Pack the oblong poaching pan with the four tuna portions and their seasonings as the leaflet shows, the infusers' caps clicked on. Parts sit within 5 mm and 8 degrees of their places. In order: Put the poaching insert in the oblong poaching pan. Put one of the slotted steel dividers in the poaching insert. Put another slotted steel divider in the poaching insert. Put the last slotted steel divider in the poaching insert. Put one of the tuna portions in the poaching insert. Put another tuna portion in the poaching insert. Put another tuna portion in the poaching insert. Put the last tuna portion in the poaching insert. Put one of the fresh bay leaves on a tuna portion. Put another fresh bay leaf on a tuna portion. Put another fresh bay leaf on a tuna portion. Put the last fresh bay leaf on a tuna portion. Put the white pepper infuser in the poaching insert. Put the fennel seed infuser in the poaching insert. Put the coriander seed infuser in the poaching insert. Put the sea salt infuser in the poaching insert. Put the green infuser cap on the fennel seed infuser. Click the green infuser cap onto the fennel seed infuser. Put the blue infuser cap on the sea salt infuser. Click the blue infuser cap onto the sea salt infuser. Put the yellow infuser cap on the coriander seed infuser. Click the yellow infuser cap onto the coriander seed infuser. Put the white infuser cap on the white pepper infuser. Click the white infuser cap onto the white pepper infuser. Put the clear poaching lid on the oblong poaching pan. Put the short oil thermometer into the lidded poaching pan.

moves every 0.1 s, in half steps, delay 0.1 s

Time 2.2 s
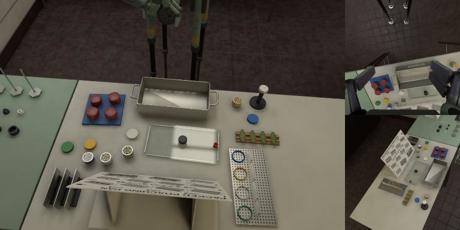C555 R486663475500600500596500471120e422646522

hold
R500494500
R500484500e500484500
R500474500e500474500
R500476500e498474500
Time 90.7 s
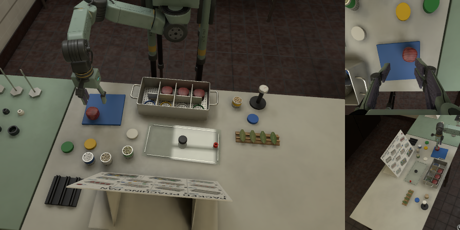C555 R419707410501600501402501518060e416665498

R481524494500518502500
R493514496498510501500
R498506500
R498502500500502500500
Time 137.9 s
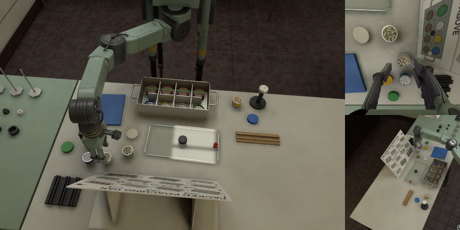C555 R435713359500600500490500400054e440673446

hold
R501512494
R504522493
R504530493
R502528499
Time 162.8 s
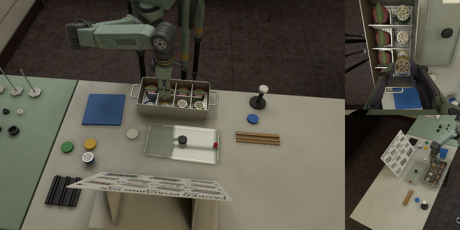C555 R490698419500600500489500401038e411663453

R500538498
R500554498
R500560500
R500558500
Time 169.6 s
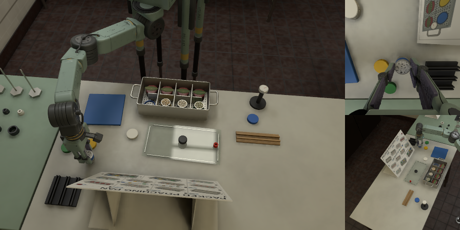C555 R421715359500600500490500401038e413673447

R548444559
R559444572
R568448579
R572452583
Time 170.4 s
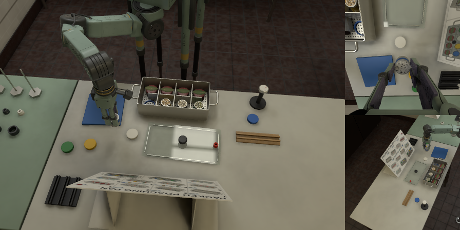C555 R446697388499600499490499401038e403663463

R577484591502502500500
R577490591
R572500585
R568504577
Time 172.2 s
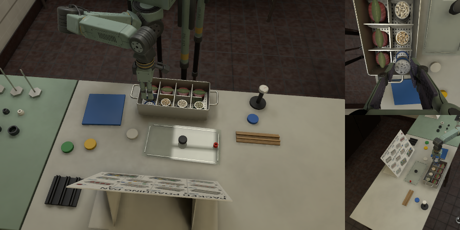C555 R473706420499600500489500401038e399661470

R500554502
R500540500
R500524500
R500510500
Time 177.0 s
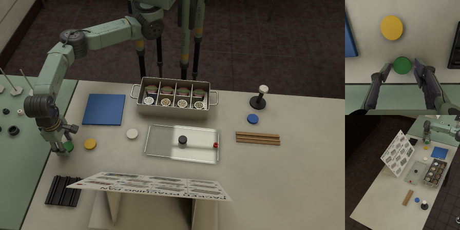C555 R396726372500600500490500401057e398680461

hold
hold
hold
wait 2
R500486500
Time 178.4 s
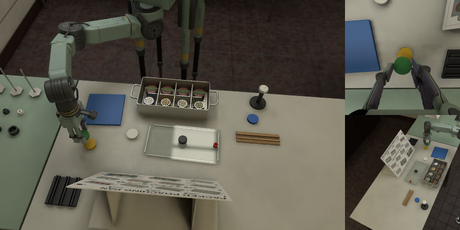C555 R418712379499600500490500401045e398672465

R605468535
R607472535
R607474535
R609478537
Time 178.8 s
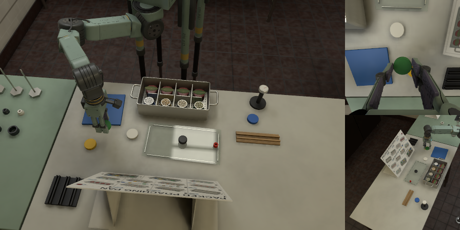C555 R439706387499600500490500401045e400668464

R605480537
R605482535
R607482535
R607486535
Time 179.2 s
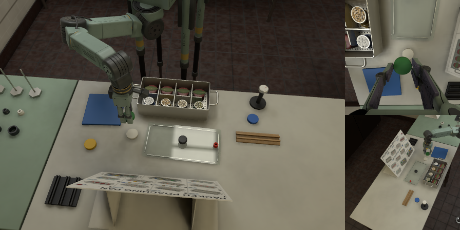C555 R461702394499600500490500401045e404663460

R609488537500502498500
R607490535
R605492535
R607494535
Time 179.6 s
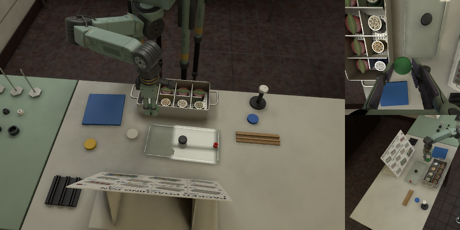C555 R483700401500600500489500401045e413659454

R607498537
R605502537
R605504537
R599506533e563506455
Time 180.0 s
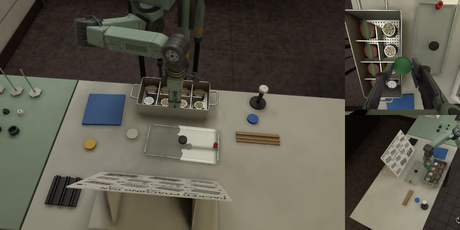C555 R505700409500600500489500401045e425655447

R590508530e561524452
R574512525e551520462
R555514518e541506477
R535512512
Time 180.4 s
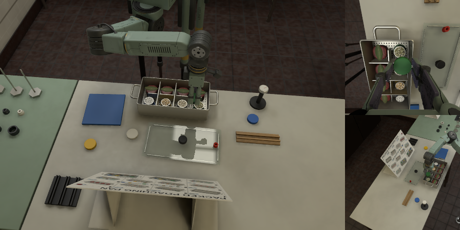C555 R521702414500600500489500401045e436658439

R519512507
R508508501
hold
hold
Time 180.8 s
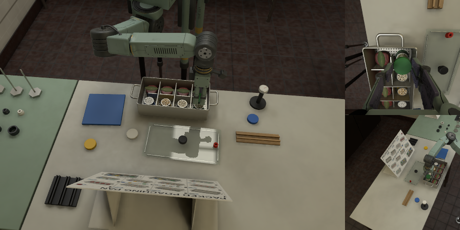C555 R523704415500600500489500401045e438658438

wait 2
R504506500
R508512501
R506522502
R502530500
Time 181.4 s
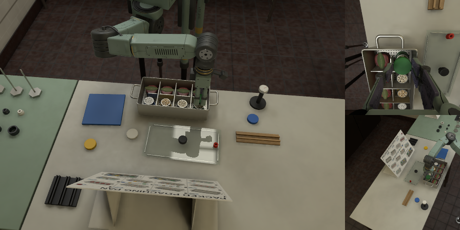C555 R525706415500600500489500401045e438659438

R498534500
R500532500
R500524500
R500518500
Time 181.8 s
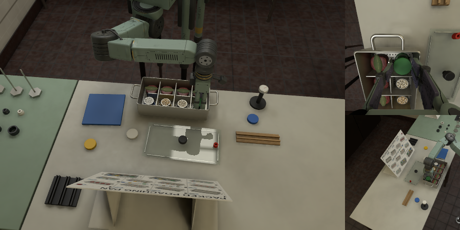C555 R524712415500600500489500401045e437662437

hold
R500502500500500500503
hold
R500498500
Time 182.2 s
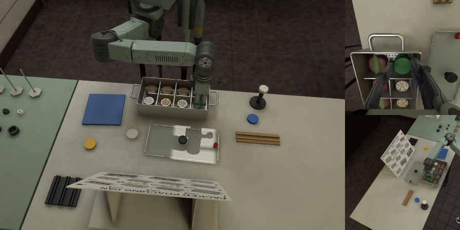C555 R524713415500600500489500401048e437662437

R500494500
R500490500
R500492500
R500496500
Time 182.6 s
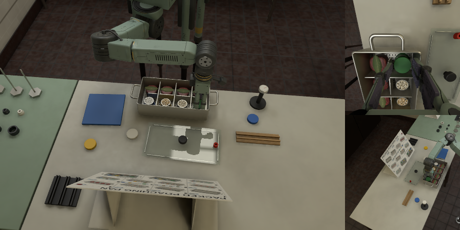C555 R524712415500600500489500401048e437661437

hold
R500500500500500500480
hold
hold
hold
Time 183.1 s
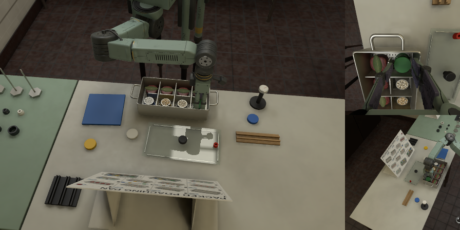C555 R524712415500600500489500401041e437661437

hold
hold
R500502500
R500506500
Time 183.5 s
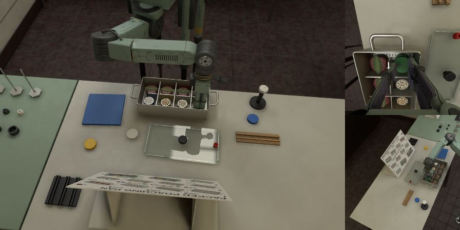C555 R524712415500600500489500401028e437661437

R500508500
R500508500
hold
hold
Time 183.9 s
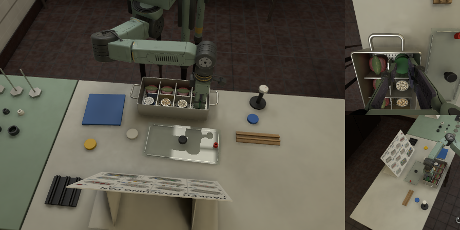C555 R524713415500600500489500401028e437662437

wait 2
R500508500
R500514500
R500518500
R500524500
R498528498
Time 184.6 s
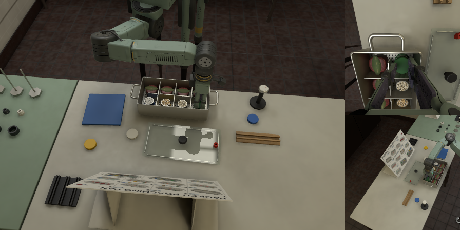C555 R524714415500600499489499401028e437662437

R498528498
hold
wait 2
R500510500
R500490500
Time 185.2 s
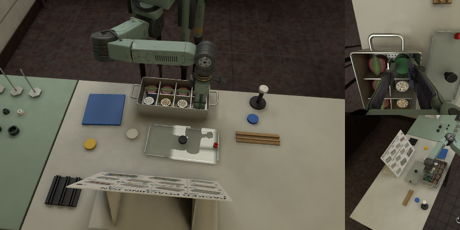C555 R524714415500600499489499401028e437662437

R500468500
R502448500
R514448499
R532460494500500500530
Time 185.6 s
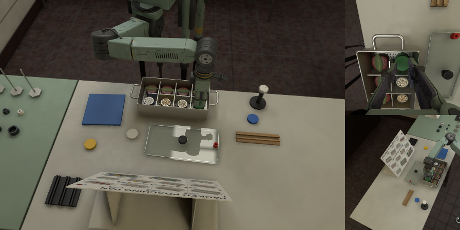C555 R525707415500600500489500401028e439659437

R559470488
R581478484
R599490483
R605502483
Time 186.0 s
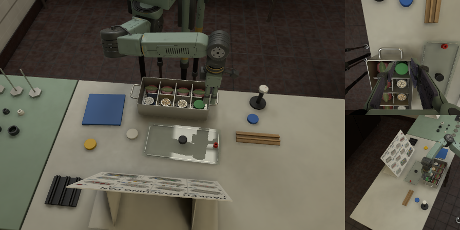C555 R538701412500600500489500401048e455656434

R607514481
R605524481
R605536481
R601544483498498498500
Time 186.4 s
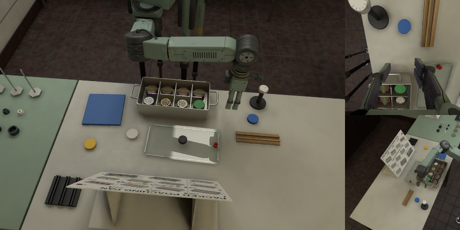C555 R559704408500600501489501401058e477659432

R587550484
R575550487
R557548488
R542542493
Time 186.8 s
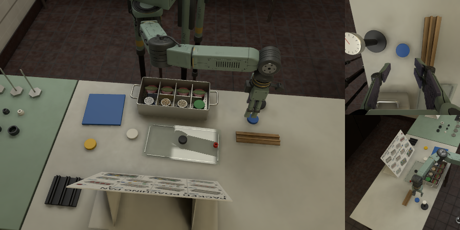C555 R577713405500600500490500401058e493665432

R524532494
R512520497
R504510498500500500500
hold
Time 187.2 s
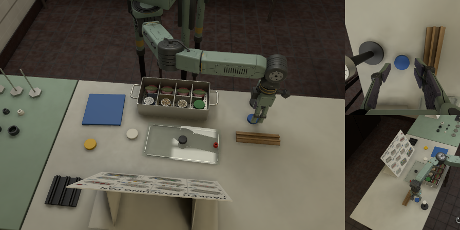C555 R581719405500600500490500401058e496668432

hold
hold
hold
R496512502
R492522505
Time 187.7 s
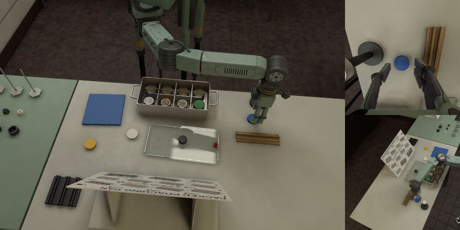C555 R581719405500600500490500401058e496668432

R492528503
R498526502
R500520500
R500514500
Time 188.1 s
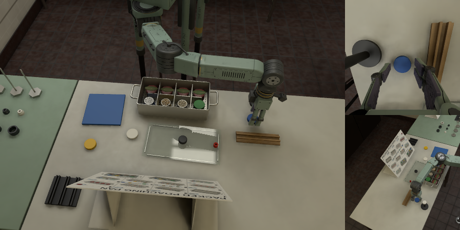C555 R580725405500600500490500401058e494671431

hold
hold
hold
R500500500500500500485
hold
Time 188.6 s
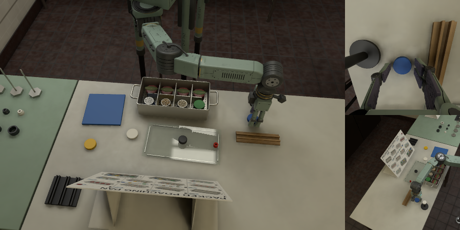C555 R580726405500600500490500401058e494671431

hold
hold
hold
hold
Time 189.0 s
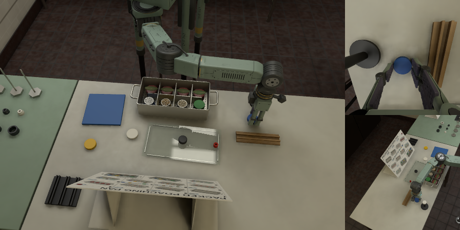C555 R580726405500600500490500401045e494671431

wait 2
R498484500
R494470500
R480458503
R460452507
R434446509
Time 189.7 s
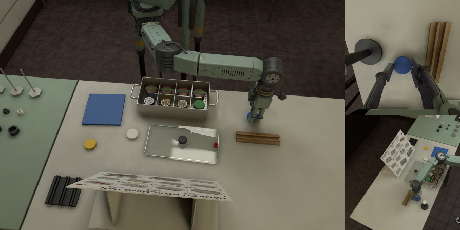C555 R577720406500600500490500401045e490667431

R415442512
R403442513
R403446513
R399450513
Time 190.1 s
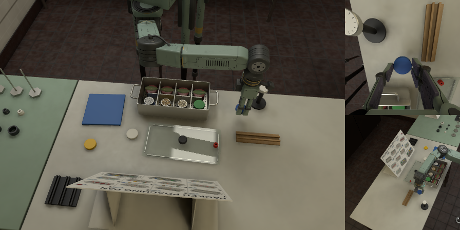C555 R560708408500600499490499401045e471659431

R395454515
R393462516
R391468514
R391474514
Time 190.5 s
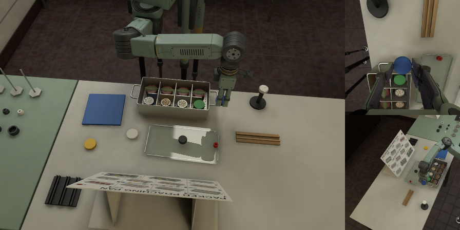C555 R539699411500600499490499401045e450655436

R389478514
R389482516
R389488516
R387496516
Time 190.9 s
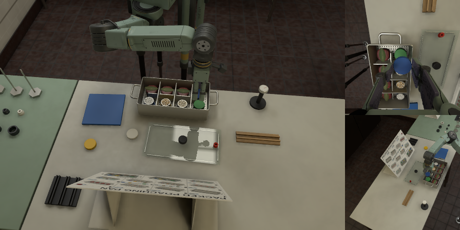C555 R519695414500600499490499401045e435654441

R385504516502502502500
R385512514
R389516514
R397522513e423542551
